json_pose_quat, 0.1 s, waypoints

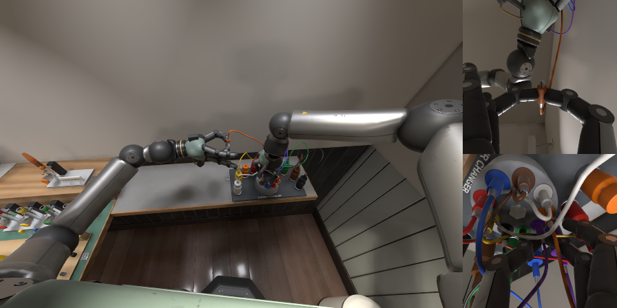R 602 -122 947, 34 -7 -94, 47 88 11, 3, tips 0 -7 144, 23 38 147, 0 14 147, -23 45 147. L 537 45 1146, 24 -97 4, 97 24 4, 4, tips 0 14 128, 23 -88 141, 0 -8 129, -23 -78 145. Base. Camera 135 7 1512, 69 6 -72, 8 -100 0
{"right": {"position": [0.602, -0.122, 0.947], "rotation": [0.178, 0.249, 0.952, 0.011], "gripper": 0.003, "thumb": [0.000, -0.007, 0.144], "index": [0.023, 0.038, 0.147], "middle": [0.000, 0.014, 0.147], "ring": [-0.023, 0.045, 0.147]}, "left": {"position": [0.537, 0.045, 1.146], "rotation": [0.576, 0.439, 0.536, -0.434], "gripper": 0.004, "thumb": [0.000, 0.014, 0.128], "index": [0.023, -0.088, 0.141], "middle": [0.000, -0.008, 0.129], "ring": [-0.023, -0.078, 0.145]}, "base": [0.000, 0.000, 0.000]}

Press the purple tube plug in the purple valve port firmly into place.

{"right": {"position": [0.603, -0.120, 0.948], "rotation": [0.179, 0.251, 0.951, 0.016], "gripper": 0.000, "thumb": [0.000, -0.003, 0.143], "middle": [0.000, 0.005, 0.145], "ring": [-0.023, 0.046, 0.147]}, "left": {"position": [0.537, 0.046, 1.146], "gripper": 0.000, "thumb": [0.000, -0.001, 0.119], "index": [0.023, -0.089, 0.140], "middle": [0.000, 0.018, 0.106]}, "base": [0.000, 0.001, 0.001]}
